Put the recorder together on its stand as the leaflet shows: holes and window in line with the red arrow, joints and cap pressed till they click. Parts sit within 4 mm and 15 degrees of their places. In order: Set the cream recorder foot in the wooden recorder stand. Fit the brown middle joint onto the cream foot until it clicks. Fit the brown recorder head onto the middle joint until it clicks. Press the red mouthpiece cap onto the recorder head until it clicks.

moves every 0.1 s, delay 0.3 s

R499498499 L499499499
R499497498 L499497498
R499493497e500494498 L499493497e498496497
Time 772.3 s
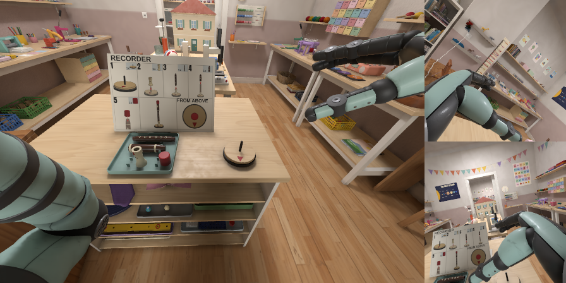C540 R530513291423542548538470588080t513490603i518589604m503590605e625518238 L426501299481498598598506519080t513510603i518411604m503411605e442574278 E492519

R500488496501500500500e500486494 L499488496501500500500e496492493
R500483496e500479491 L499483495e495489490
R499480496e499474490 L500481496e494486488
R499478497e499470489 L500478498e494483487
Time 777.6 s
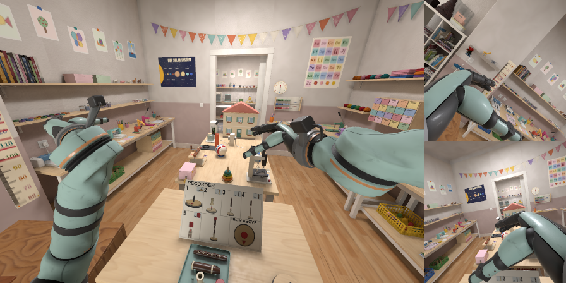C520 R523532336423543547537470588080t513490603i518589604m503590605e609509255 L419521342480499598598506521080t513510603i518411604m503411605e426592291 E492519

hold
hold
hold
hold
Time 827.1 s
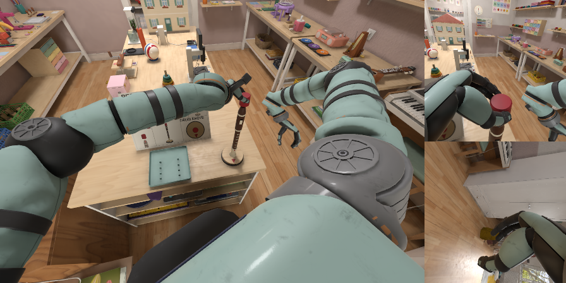C553 R585640351490580440597494476040t512513604i518566605m503566605e582552334 L527580357574565518523500403029t513482604i517441606m503441605e442547280 E467552

L501510497501500503500e508492500
L501514497500500502500e508499500
L500514498e506506500
L499513499e505511500
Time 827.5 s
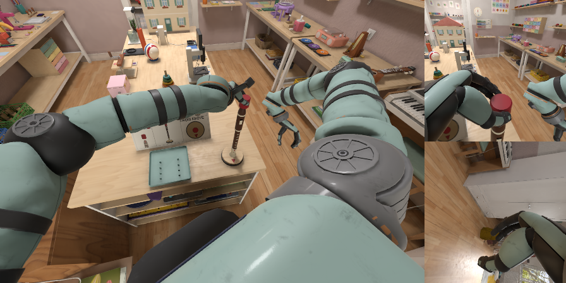C553 R585640351490580440597494476040t512513604i518566605m503566605e582552334 L528583356570568519523503403028t513482604i518441605m504441605e444545280 E467552

L499511500e505514500
L499509500
L500508499t503479494
L500506498
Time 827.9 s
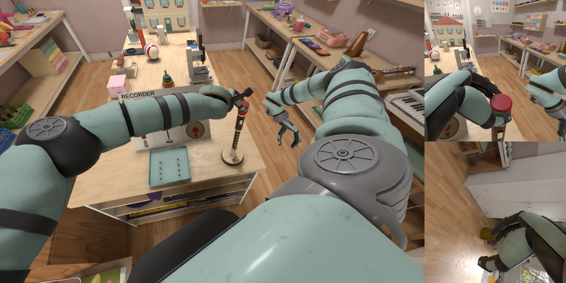C553 R585640351490580440597494476040t512513604i518566605m503566605e582552334 L528591357569570519523503403029t513483604i518441605m504441605e445548280 E467552

L500504498t501476493i498515495m500508497
Lt500473491i498518494m499509496
Lt500471490i498520493m499510496
Lm500510497
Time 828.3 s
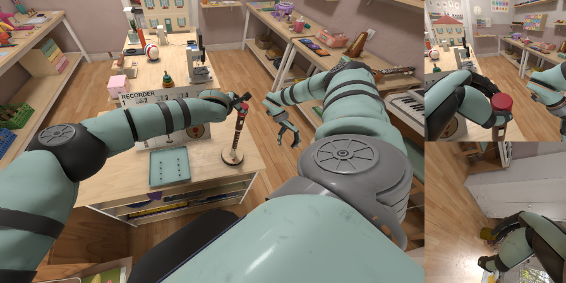C553 R585640351490580440597494476040t512513604i518566605m503566605e582552334 L528593358570569519523503403029t515483604i519441605m504441605e446550280 E467552

Lt500480495i499513497m500506499
L500500498t500495500i500503500m500502500
L500498497t500501500i500499500m500499500e502494500
Lt500501500i500499500m500499500e504494501
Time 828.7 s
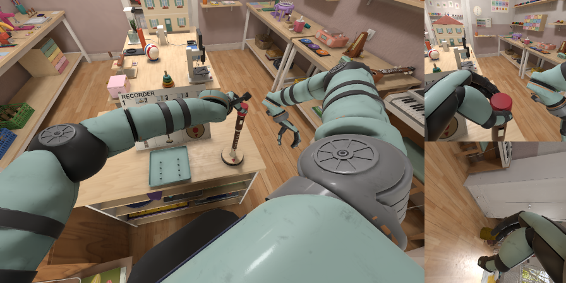C553 R585640351490580440597494476040t512513604i518566605m503566605e582552334 L528593358570569519523503403029t515483604i517441605m504441604e446550280 E467552

Lt500501500i500498500m500498500
Lt500502500i500498500m500497500
Lt499506500i500493500m500492500
Lt498506500i500493500
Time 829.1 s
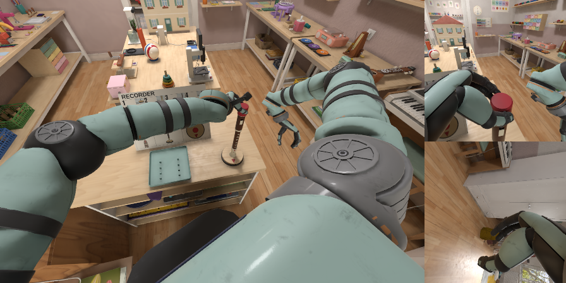C553 R585640351490580440597494476040t512513604i518566605m503566605e582552334 L528593357569570519523503403033t516485605i518439605m504439605e446548280 E467552

Lt498504500
hold
L499498498t499500500
L495491497t499504500i500495500m500495501
